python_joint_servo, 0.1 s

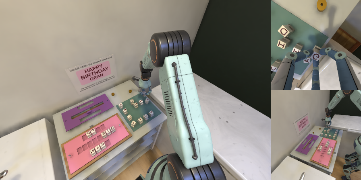R joints 24 39 94 4 40 62, 482 -224 885, 1 -1 -100, 3 -100 1, 23, tips 0 -18 146, 18 10 146, -17 9 146. Torso joints 292. Base. Camera 37 164 1544, 56 -39 -73, -57 -82 0
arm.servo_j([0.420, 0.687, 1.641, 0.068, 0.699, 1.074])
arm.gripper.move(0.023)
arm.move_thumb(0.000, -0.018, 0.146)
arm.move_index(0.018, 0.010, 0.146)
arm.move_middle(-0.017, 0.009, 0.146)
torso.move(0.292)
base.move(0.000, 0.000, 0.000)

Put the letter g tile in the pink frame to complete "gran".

arm.servo_j([0.386, 0.594, 1.718, 0.063, 0.713, 0.911])
arm.gripper.move(0.008)
arm.move_thumb(0.000, -0.013, 0.144)
arm.move_index(0.009, 0.006, 0.143)
arm.move_middle(-0.007, 0.004, 0.141)
